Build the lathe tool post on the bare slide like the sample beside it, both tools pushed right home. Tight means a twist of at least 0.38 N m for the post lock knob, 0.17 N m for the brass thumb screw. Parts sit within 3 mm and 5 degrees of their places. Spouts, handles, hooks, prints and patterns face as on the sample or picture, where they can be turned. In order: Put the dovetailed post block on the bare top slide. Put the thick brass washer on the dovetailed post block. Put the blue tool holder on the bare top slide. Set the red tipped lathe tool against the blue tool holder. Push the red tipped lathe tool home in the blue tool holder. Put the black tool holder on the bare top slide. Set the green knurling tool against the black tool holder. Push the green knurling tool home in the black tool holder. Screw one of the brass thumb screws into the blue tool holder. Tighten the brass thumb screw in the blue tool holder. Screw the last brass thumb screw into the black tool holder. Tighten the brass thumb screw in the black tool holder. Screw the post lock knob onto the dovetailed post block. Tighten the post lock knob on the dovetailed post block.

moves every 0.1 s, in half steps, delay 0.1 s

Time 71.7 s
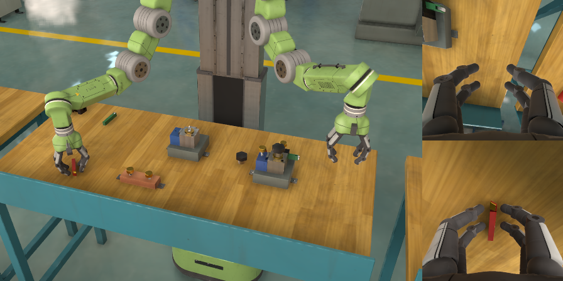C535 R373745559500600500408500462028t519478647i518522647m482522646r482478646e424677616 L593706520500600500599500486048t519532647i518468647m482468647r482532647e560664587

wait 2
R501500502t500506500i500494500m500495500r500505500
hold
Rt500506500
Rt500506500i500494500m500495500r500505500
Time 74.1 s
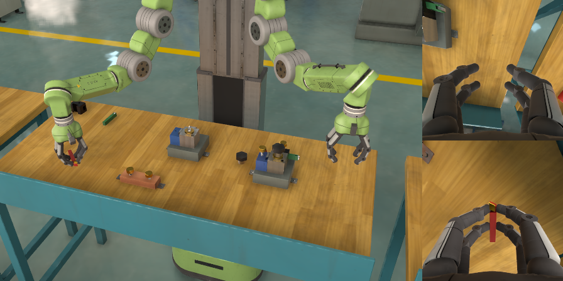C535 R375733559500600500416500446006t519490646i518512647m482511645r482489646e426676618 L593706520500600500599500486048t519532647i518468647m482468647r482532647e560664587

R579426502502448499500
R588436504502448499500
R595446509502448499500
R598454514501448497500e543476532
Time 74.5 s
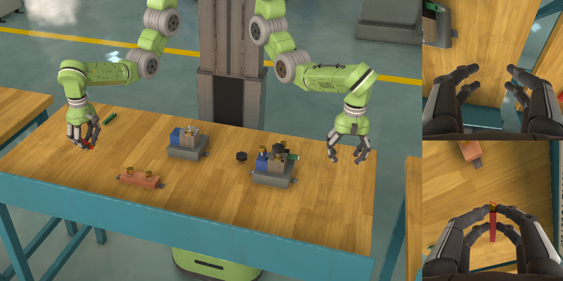C535 R391717559499600500441499419006t519490646i518512647m482511646r482489645e433676621 L593706520500600500599500486048t519532647i518468647m482468647r482532647e560664587

R601462522501448497500e545466542
R601468529502448499500e545462550
R601472536502448499500e542462556
R599476542502448499500e537468559
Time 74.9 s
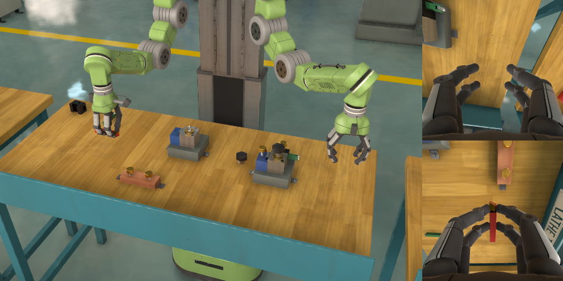C535 R412709563499600500475499403006t519490646i518512647m482511646r482489645e443670630 L593706520500600500599500486048t519532647i518468647m482468647r482532647e560664587

R596482548502446499500e533470567
R595486554501446497500e527474570
R590488561501448497500
R585492567502448499500
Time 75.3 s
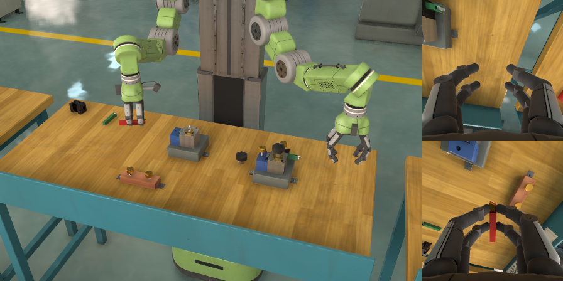C535 R432705572499600500513500401006t519490646i518512647m482511646r482489645e450664644 L593706520500600500599500486048t519532647i518468647m482468647r482532647e560664586

R580496575502448499500r500522489
R576500580502448499500
R572506585501448497500e483502579 Le500498500
R567512588502448499500
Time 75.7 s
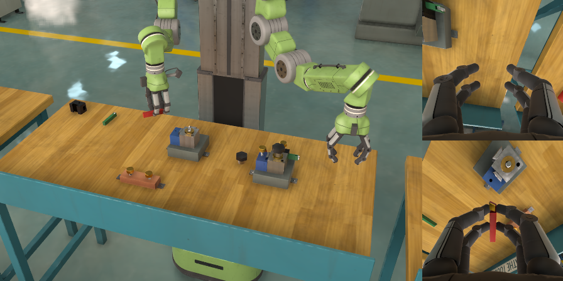C535 R450703586499600499548500413006t519490646i518512647m482511646r482489646e451662661 L593706520500600500599500486048t519532647i518468647m482468647r482532647e560664586

R560522592502448499500
R554534589502446499500
R542556578503446498500
R530576564502448499500
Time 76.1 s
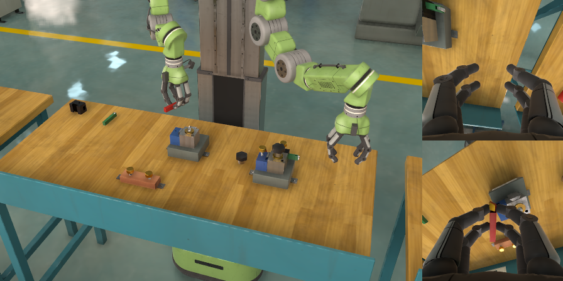C535 R463708604499600499578500437006t519490646i518512647m482511646r482489646e443663677 L593706520500600500599500486048t519532647i518468647m482468647r482532647e560664586

R518588540502452499500
R510590520501456497500
R504576510501472497500
R500556504
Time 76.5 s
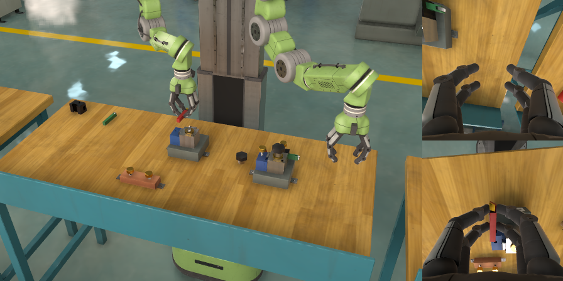C535 R467725613499600500595501468006t519490646i518512647m482511646r482489646e434667682 L593706520500600500599500486048t519532647i518468647m482468647r482532647e560664586

R499530503500498500500
hold
hold
hold
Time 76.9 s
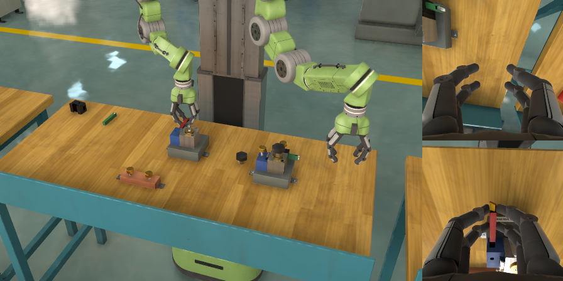C535 R468733614500600500596500473006t519490646i518512647m482511646r482489646e434669682 L593706520500600500599500486048t519532647i518468647m482468647r482532647e560664586

hold
R497504492 L499504503
R494504483
R493502478e521514492
R492498479e518518491 L500498500e500500500
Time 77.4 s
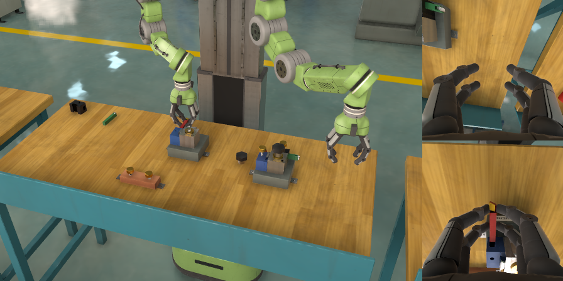C535 R467734612500600500596500473006t519490646i518512647m482511646r482489646e435670682 L593707521500600500599500486048t519532647i518468647m482468647r482532647e560664587

R493498481498502501500
R493498481
R493498481
Ri500473486r500523488
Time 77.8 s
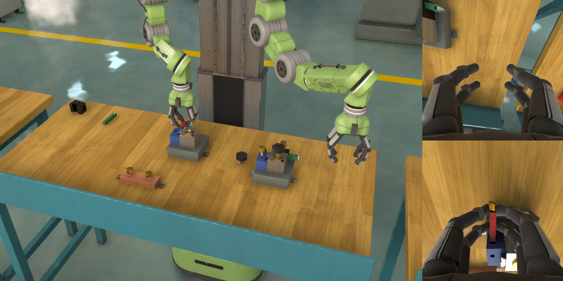C535 R466734609500600501596500472006t519490646i518512646m482511646r482489645e439673680 L594706521500600500599500486048t519532647i518468647m482468647r482532647e560664586

hold
hold
R498498489
R500498496
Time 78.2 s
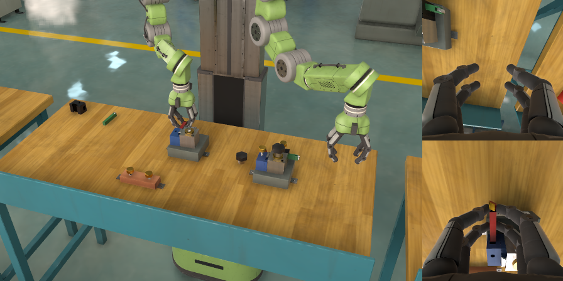C535 R466734609500600501596500472006t519490646i518512646m482511646r482489645e439673680 L594706521500600500599500486048t519532647i518468647m482468647r482532647e560664587

R500502496
R499506494
R500502493
R505496492
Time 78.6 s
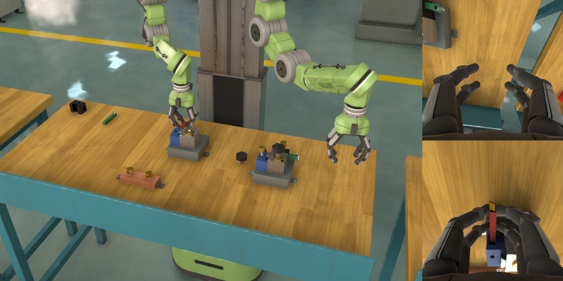C535 R466734609500600500596500472006t519490646i518512646m482511646r482489645e438673680 L593706520500600500599500486048t519532647i518468647m482468647r482532647e560664586

R505492492
R500490493
R496488493
R492490495
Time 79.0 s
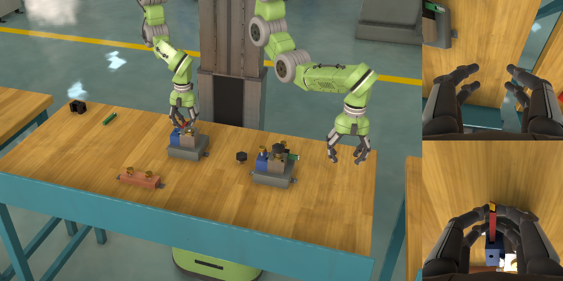C535 R467734609500600500596500472006t519490646i518512647m482511645r482489646e438673680 L593706521500600500599500486048t519532647i518468647m482468647r482532647e560664586

R491494496
R490500499
R494506501
R497508502
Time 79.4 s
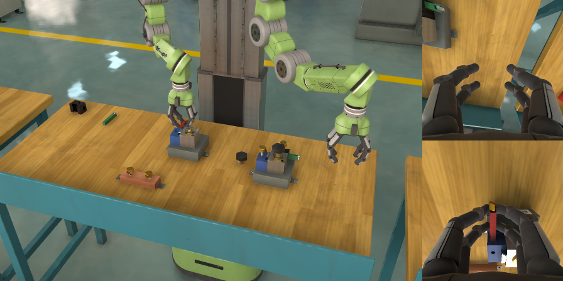C535 R466733609500600500596500472006t519490646i518512647m482511646r482489646e438672681 L593707520500600500599500486048t519532647i518468647m482468647r482532647e560664586

R501508502
R504508500
R503502498502500499500
R500498496
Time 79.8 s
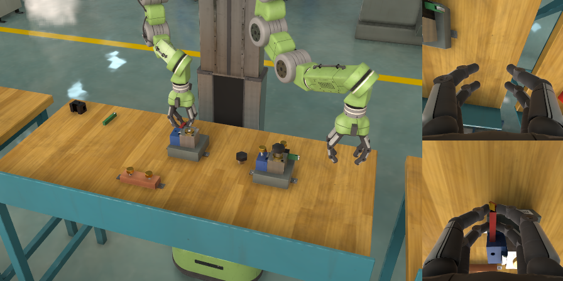C535 R466734608499600499596500472006t519490646i518512647m482511645r482489645e438673681 L593706520500600500599500486048t519532647i518468647m482468647r482532647e560664586

R497498492i500472485r500525487
R498500489
hold
R498500497t500519490m500477488
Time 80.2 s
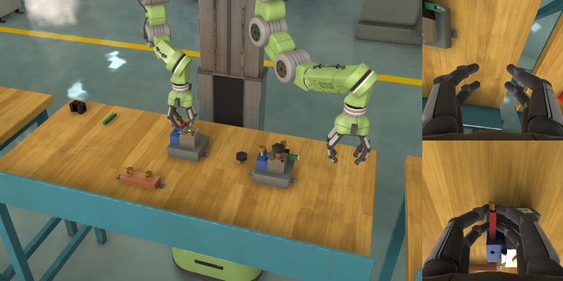C535 R466734607500600500596500472006t519490646i518512647m482511645r482489645e439673680 L593706520500600500599500486048t519532647i518468647m482468647r482532647e560664586

hold
hold
R496500490
R495500484
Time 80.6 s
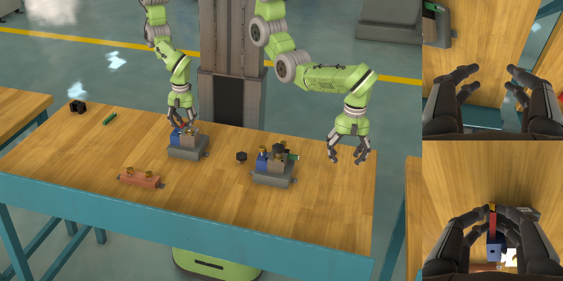C535 R466734607500600500596500472006t519490646i518512647m482511645r482489645e440673679 L593706520500600500599500486048t519532647i518468647m482468647r482532647e560664586

R494500487
hold
hold
hold
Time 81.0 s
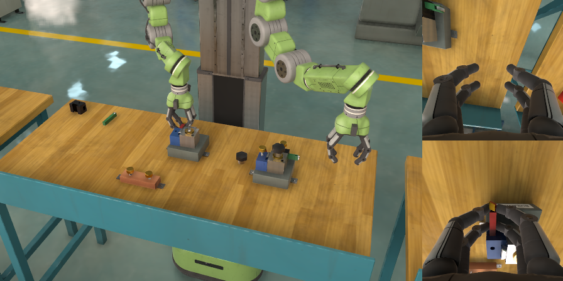C535 R465733605500600500596500472006t519490646i518512647m482511645r482489645e441674678 L593706520500600500599500486048t519532647i518468647m482468647r482532647e560664586

R499502498t500510496i500485494m500488495r500513495
Rt500499500i500499500m500499500r500501500
Ri500501500m500501500r500499500
Rt500499500i500501500m500501500r500499500
Rt500499499i500502499m500502499r500499499
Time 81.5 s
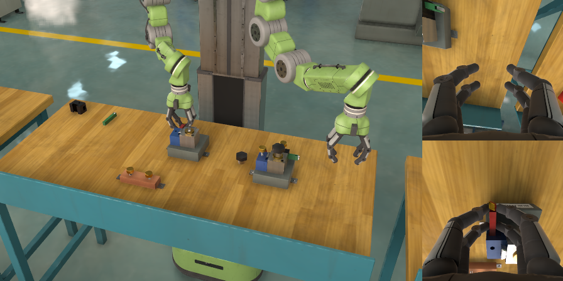C535 R465734605500600500596500472009t519488647i518514647m482512646r482487646e441674678 L593706520500600500599500486048t519532647i518468647m482468647r482532647e560664586

Rt500498500i500502500m500502500r500498500
Rt500493499i500505499m500507500r500494500
Rt499494500i500504500m500509501r500494501
Rm500510502r500497501
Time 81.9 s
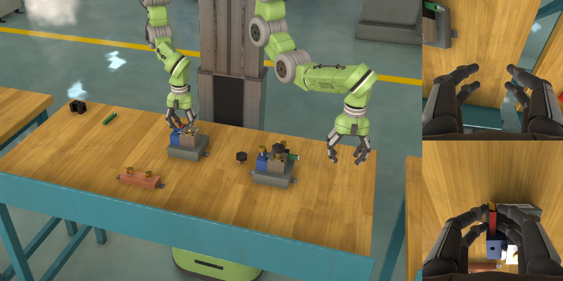C535 R465734604500600500596500472015t519485646i518516647m482514645r482484646e441674678 L593706520500600500599500486048t519532647i518468647m482468647r482532647e560664586

Rm500508501
R505500516m500506501e489506509 Le500498500
R514500545m500505501
R520500570m500499501
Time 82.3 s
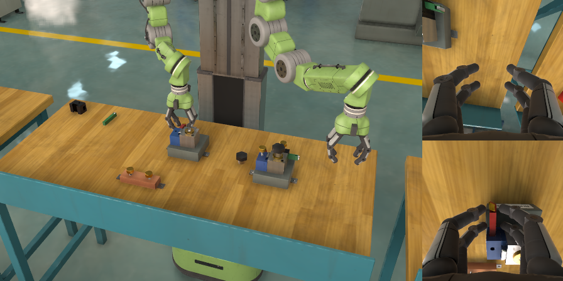C535 R465734605500600500596500472021t518481646i518519647m482522646r482481647e440674679 L593706520500600500599500486048t519532647i518468647m482468647r482532647e560664587

R521500579m500495500
R521504567
R521508546m500496499
R524510520
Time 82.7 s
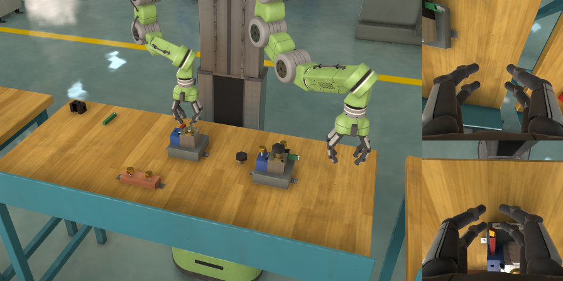C535 R469734618499600499596500472022t518481646i518519647m482522647r482481647e426671683 L593707520500600500599500486048t519532647i518468647m482468647r482532647e560664586

R531508500
R525506484m500499500
R508502476
R492500472
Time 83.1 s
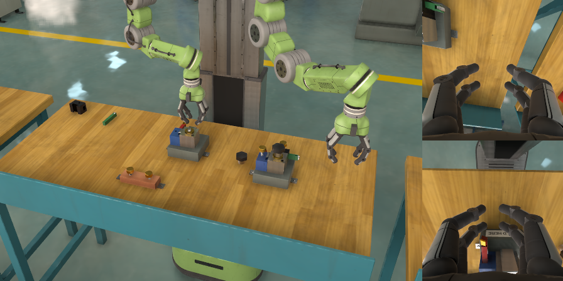C535 R475736621500600500596500472022t518481646i518519647m482520646r482481647e423673677 L593706520500600500599500486048t519532647i518468647m482468647r482532647e560664587

R488498470
R486500471
R487500468
R489500467
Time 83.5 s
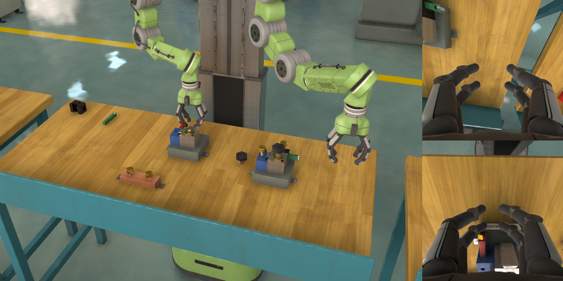C535 R474736615500600500596500472022t518481646i518519647m482519646r482481647e430674678 L593706520500600500599500486048t519532647i518468647m482468647r482532647e560664587

R489498464
R490498473
R493498478r500499500
R497494488
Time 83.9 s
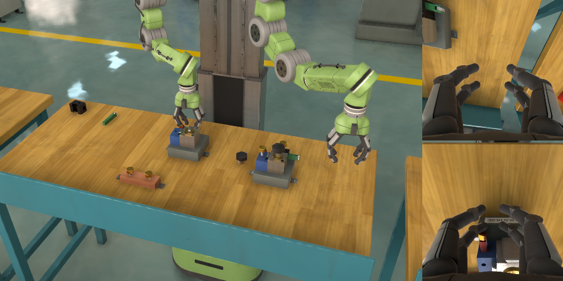C535 R472736611500600502596500471022t518481646i518519647m482519646r482482646e435676677 L593706521500600500599500486048t519532647i518468647m482468647r482532647e560664587

R503488505
R504488518
R502494515
hold
